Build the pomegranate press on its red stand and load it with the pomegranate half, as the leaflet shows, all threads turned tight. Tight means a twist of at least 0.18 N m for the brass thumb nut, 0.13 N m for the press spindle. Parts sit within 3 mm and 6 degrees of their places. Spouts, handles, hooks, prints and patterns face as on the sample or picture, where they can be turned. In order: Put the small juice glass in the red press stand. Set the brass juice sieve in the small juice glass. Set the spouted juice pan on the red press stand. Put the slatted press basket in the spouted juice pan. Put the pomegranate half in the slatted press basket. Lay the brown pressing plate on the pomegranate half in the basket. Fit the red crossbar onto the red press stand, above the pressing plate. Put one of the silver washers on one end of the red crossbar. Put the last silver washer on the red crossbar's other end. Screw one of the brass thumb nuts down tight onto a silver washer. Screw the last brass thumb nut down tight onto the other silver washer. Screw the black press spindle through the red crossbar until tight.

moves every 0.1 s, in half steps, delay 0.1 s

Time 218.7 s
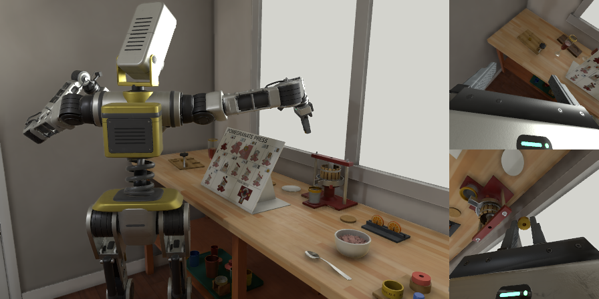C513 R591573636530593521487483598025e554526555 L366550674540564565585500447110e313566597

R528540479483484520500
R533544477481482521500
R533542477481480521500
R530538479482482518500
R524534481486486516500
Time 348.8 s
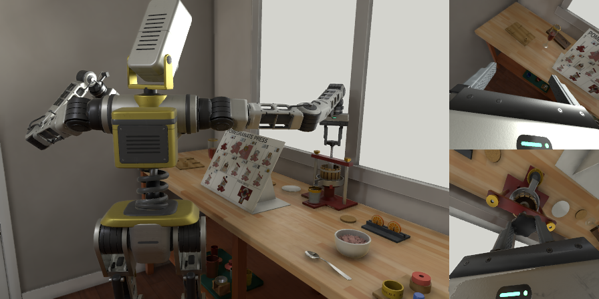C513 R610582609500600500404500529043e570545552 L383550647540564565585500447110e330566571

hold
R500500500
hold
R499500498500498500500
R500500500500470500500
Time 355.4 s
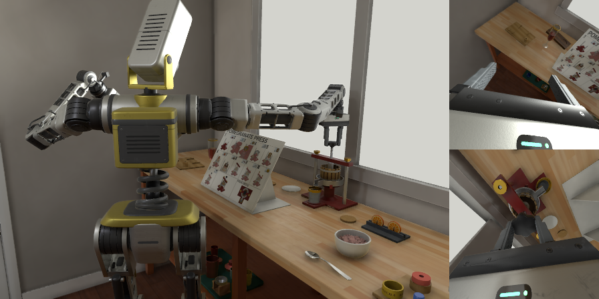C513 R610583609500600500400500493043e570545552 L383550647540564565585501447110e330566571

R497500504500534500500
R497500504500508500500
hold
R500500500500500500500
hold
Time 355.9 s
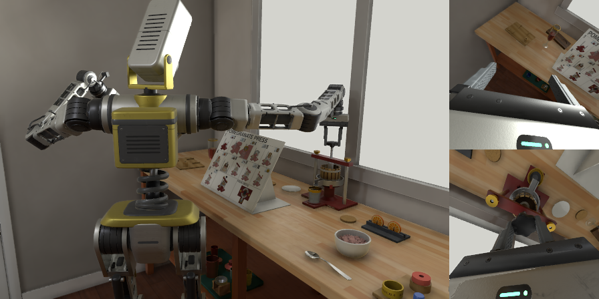C513 R610583609500600500404500528043e570546552 L383550647540564565585501447110e330566571

hold
hold
hold
R499500503500500500515
hold
hold
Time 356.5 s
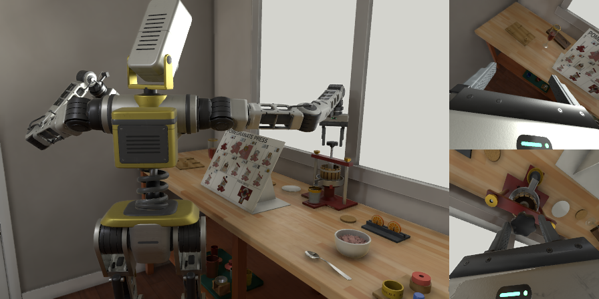C513 R610583609500600500404500529058e570546552 L383550647540564565585500447110e330566571

hold
R499500498500478500500
R500500500500436500500
R500498500500406500500
R500500500500396500500
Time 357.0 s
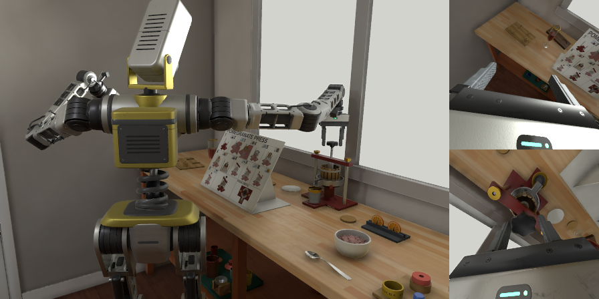C513 R610583609500600500400500497058e570545552 L383550647540564565585500447110e330566571

R500500500499394498500
R500500500500394500500
R500500500500394500500
R500500500500394500500
R500500500500394500500
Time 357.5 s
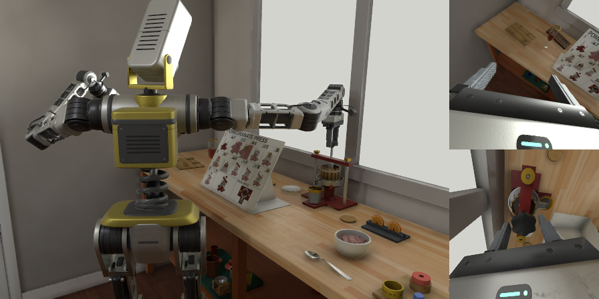C513 R610583609500600500449500414058e570545552 L383550647540564565585500447110e330566571

R500500500500394500500
R500500500500394500500
R500500500500394500500
R500500500500396500500
R500500500500396500500
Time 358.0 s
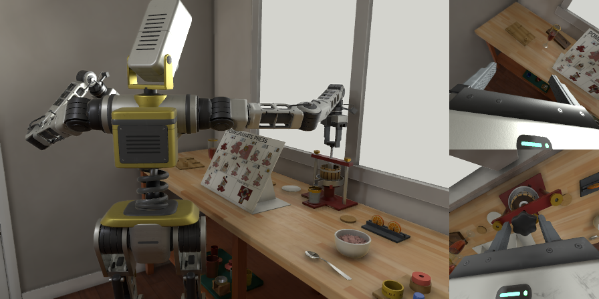C513 R610583609500600500546500411058e570545552 L383550647540564565585500447110e330566571

R500500500500394500500
R500500500500394500500
R500500500500394500500
R501500502500394500500
R501500502500394500500
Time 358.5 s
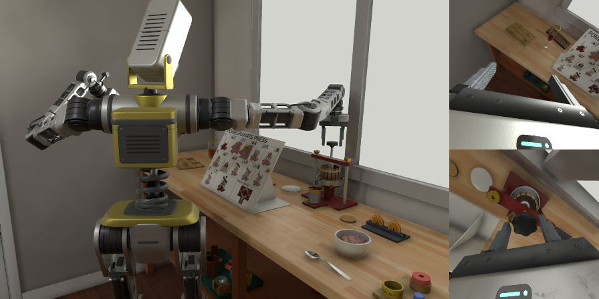C513 R610583609500600500600500491058e570544552 L383550647540564565585500447110e330566571

R500500500500394500500
R500500500500394500500
R500500500500394500500
R500500500500394500500
R500500500500394500500
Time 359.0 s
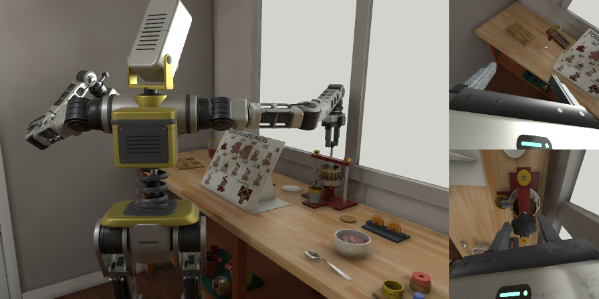C513 R610583609500600500561500579058e570544552 L383550647540564565585500447110e330566571

R500500500500394500500
R500500500500394500500
R499500498500416500500
R499500498500458500500
R500500500
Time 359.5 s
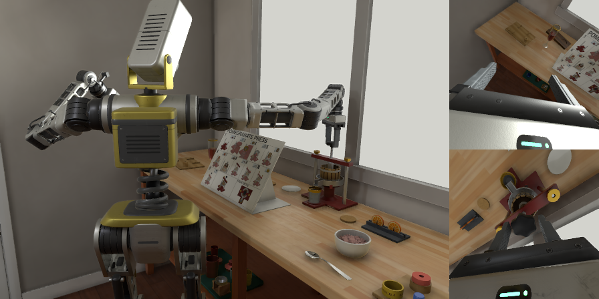C513 R610583609500600500478500598058e570544551 L383550647540564565585500447110e330566571

hold
R500500500500500500500
hold
R500500500500500500497
R500500500500500500496
hold
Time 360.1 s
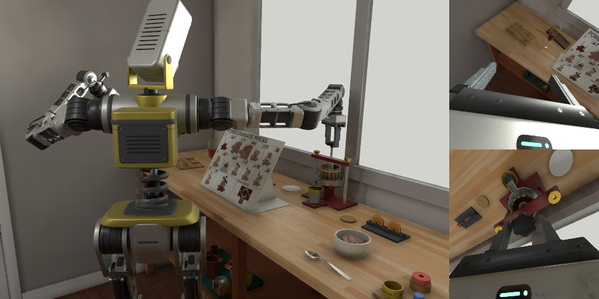C513 R610583609500600500476500597055e570544551 L383550647540564565585500447110e330566571

R500500500500500500497
hold
R500500500500500500497
hold
R500500500500500500497
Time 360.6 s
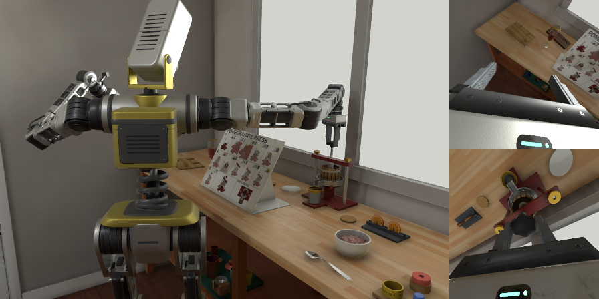C513 R610583609500600500476500597048e570544551 L383550647540564565585500447110e330566571

hold
R500500500500500500497
hold
hold
R501500502500520500500
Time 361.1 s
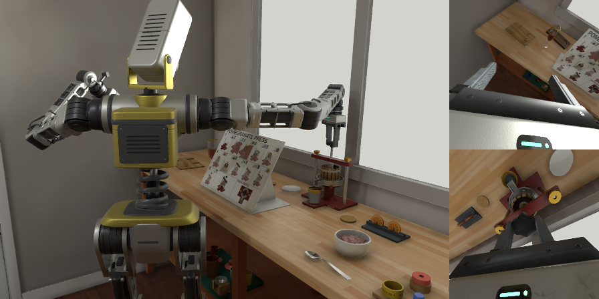C513 R610583609500600500476500597043e570544551 L383550647540564565585500447110e330566571

R501500502500560500500
R501500502500588500500
R500500500500598500500
R500500500500602500500
R500500500500602500500
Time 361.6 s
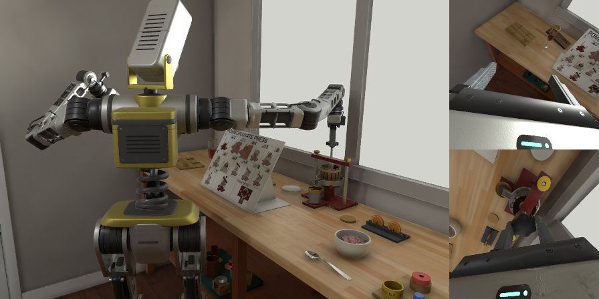C513 R610583609500600500533500595043e570544551 L383550647540564565585500447110e330566571

R500500500500600500500
R500500500500600500500
R500500500500600500500
R497500499500600500500
R497500499500600500500
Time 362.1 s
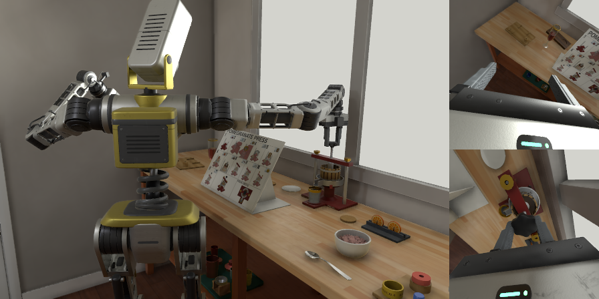C513 R610583609500600500596500527043e570544552 L383550647540564565585500447110e330566571

R497500499500600500500
R497500499500600500500
R497500499500600500500
R497500499500600500500
R496500500500600500500
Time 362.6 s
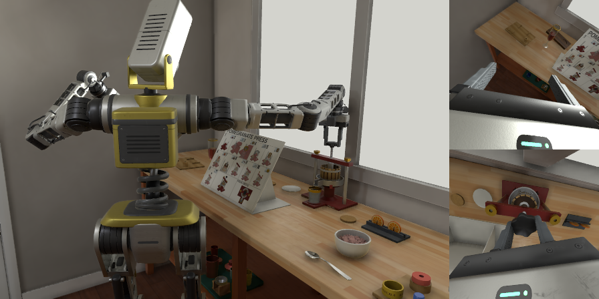C513 R611583609500600500578500437043e570545552 L383550647540564565585500447110e330566571

R496500500500580500500
R496500500500540500500
R496500500500512500500
hold
hold
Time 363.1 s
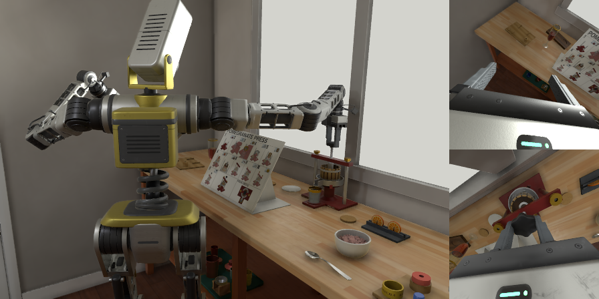C513 R611583609500600500531500405043e570545552 L383550647540564565585501447110e330566571

R500498500500500500500
hold
hold
hold
R498498501500500500514
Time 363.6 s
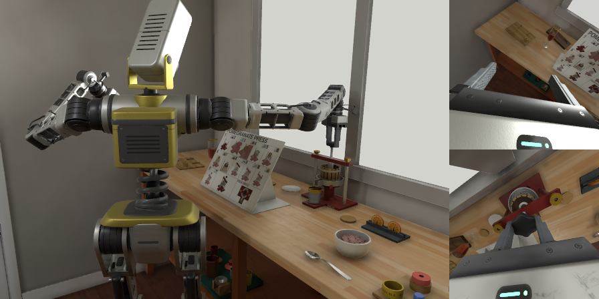C513 R611583609500600500531500405043e570545552 L383550647540564565585500447110e330566571

hold
hold
hold
R500502500500484500500
R497502499500444500500
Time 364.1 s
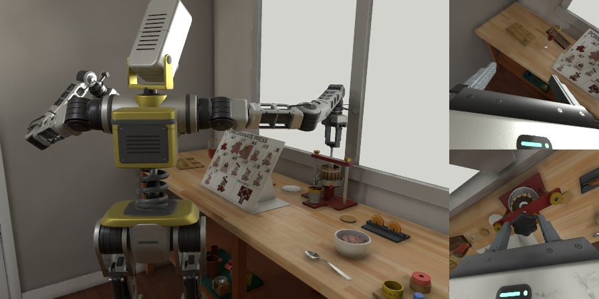C513 R611583609500600500532500405057e570545552 L383550647540564565585500447110e330566571

R497500499500412500500
R498500501500400500500
R500500500500396500500
R500500500500396500500
R500500500500398500500
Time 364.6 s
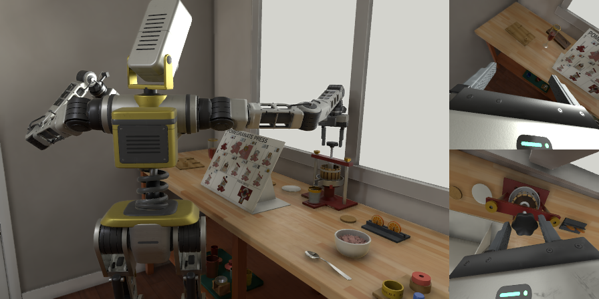C513 R610583609500600500593500462057e570545551 L383550647540564565585500447110e330566571

R500500500500398500500
R500500500500396500500
R500500500500396500500
R500500500500398500500
R500500500500398500500
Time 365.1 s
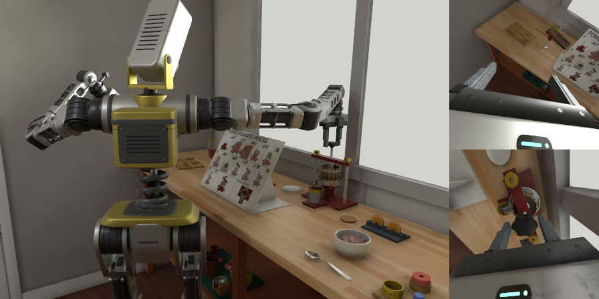C513 R610583609500600500583500556057e570544551 L383550647540564565585500447110e330566571

R500500500500396500500
R500500500498396501500
R500500500498398501500
R500500500500398500500
R500500500500410500500
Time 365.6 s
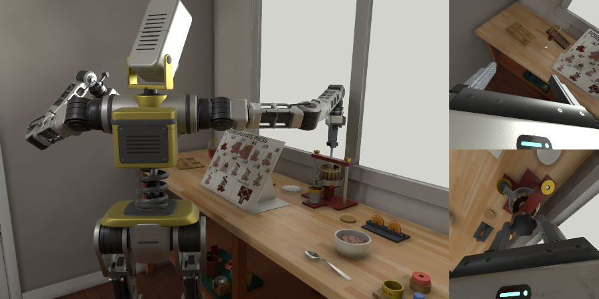C513 R610583609500600500500500600057e570544552 L383550647540564565585500447110e330566571

R500500500500448500500
hold
hold
R499500498500500500497
hold
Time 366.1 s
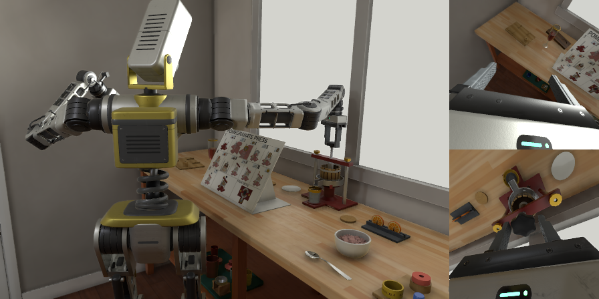C513 R610583609500600500468500595057e570544551 L383550647540564565585500447110e330566571

R500500500
R500500500500500500497
hold
R500500500500500500497
hold
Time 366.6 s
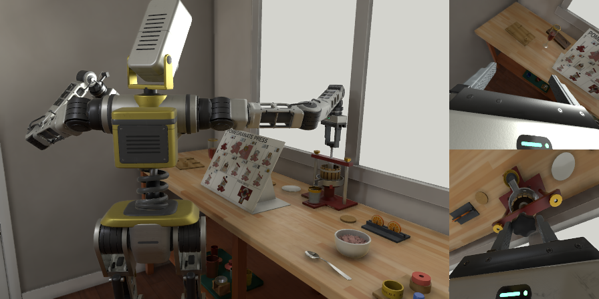C513 R610583609500600500467500595048e570544551 L383550647540564565585500447110e330566571

R500500500500500500497
hold
R500500500500500500497
hold
hold
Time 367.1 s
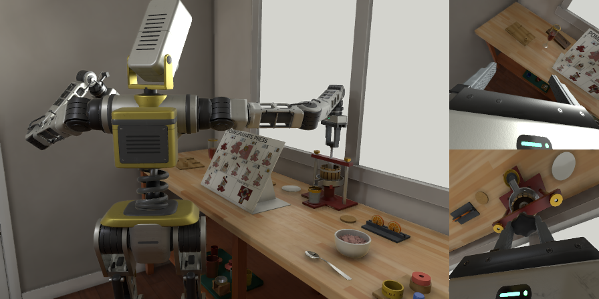C513 R610583609500600500468500595043e570544551 L383550647540564565585500447110e330566571

hold
R499500503500516500500
R499500503500540500500
R499500503500552500500
R500500500500554500500
R500500500502554499500
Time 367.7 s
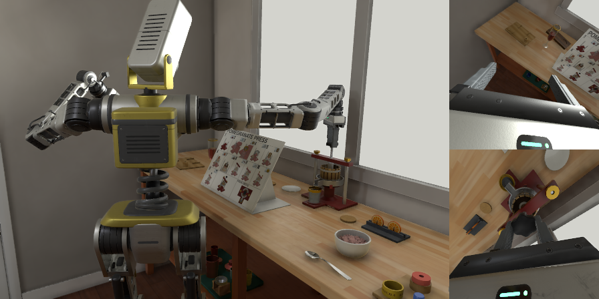C513 R610583609500600500496500600043e570544551 L383550647540564565585500447110e330566571

R500500500500556500500
R498500501500554500500
R498500501500554500500
R500500500500554500500
R500500500500554500500
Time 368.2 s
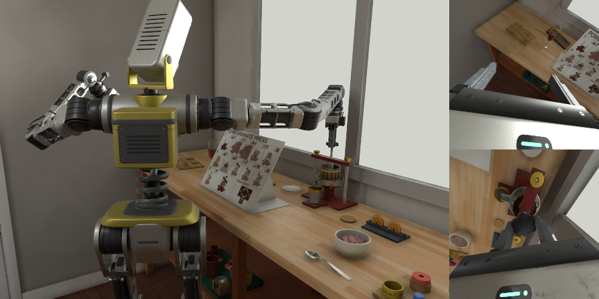C513 R610583609500600500547500588043e570544551 L383550647540564565585500447110e330566571

R500500500500554500500
R500500500500554500500
R500500500500554500500
R500500500500554500500
R497500499500554500500
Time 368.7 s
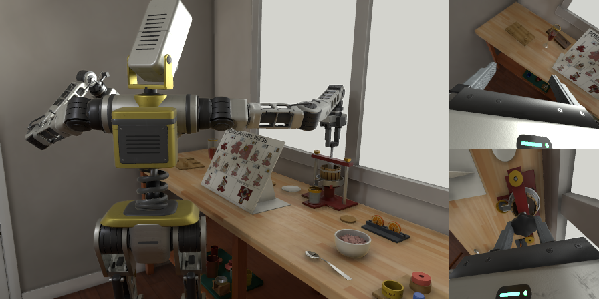C513 R610583609500600500584500554043e570545552 L383550647540564565585500447110e330566571

R497500499500554500500
R497500499500554500500
R497500499500554500500
R497500499500554500500
R497500499500554500500
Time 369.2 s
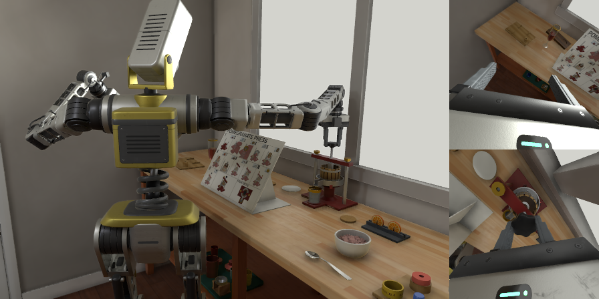C513 R610583609500600500600500504043e570545551 L383550647540564565585500447110e330566571

R497500499500554500500
R497500499500554500500
R497498499500554500500
R497498499500554500500
R497498499500554500500
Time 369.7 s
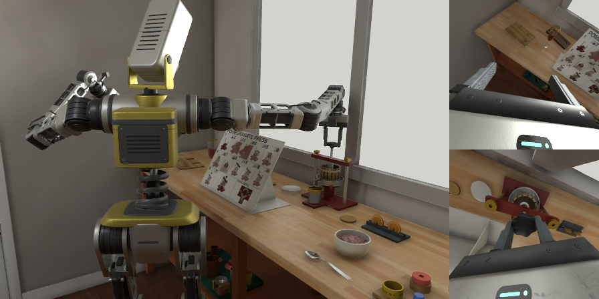C513 R611583609500600500589499454043e570545552 L383550647540564565585500447110e330566571

R497498499500554500500
R496498500500554500500
R496498500500554500500
R496498500500554500500
R496498500500554500500
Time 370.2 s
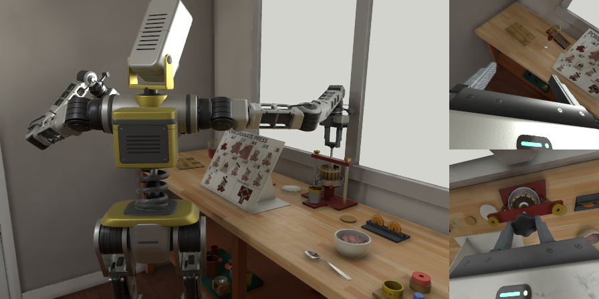C513 R611583609500600500554499416043e570545552 L383550647540564565585501447110e330566571

R496498500500554500500
R498500501500556500500
R500500500500484500500
hold
R502500499499488498509
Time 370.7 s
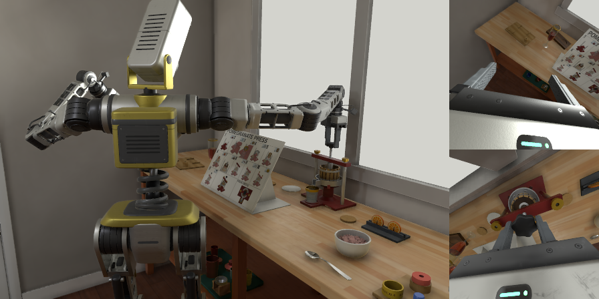C513 R610583609500600500540500408047e570545552 L383550647540564565585500447110e330566571

hold
R502500499500500500500
R502500499500504500500
R502500499500516500500
R502500499500526500500
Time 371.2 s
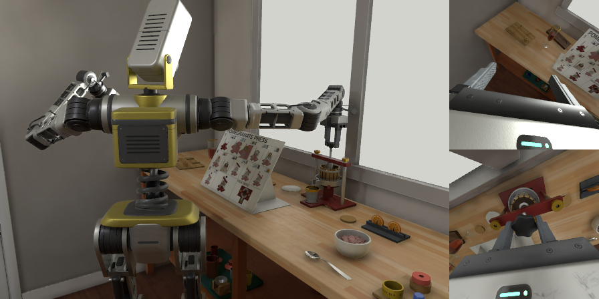C513 R610583609500600500538500407047e570545551 L383550647540564565585500447110e330566571

R503500501500528500500
R501498502500524500500
hold
hold
R500498500
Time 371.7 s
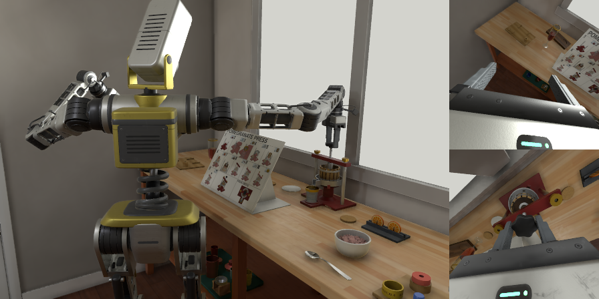C513 R610584609500600500522500402047e570545552 L383550647540564565585500447110e330566571

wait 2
R500502500499506498507
R500504500499508498500
R500504500500512500500
R500504500500516500500
R500504500500514500500
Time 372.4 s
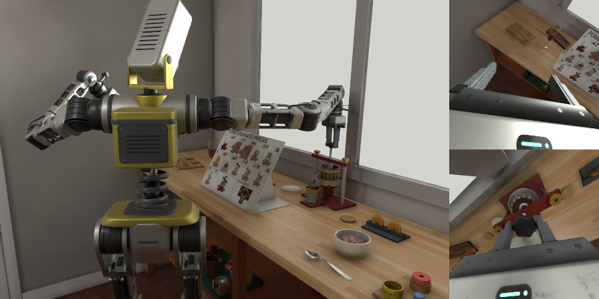C513 R610584609501600500519499402048e570545551 L383550647540564565585500447110e330566571

hold
hold
hold
R498504501500506500514
hold
R500504500500504500500
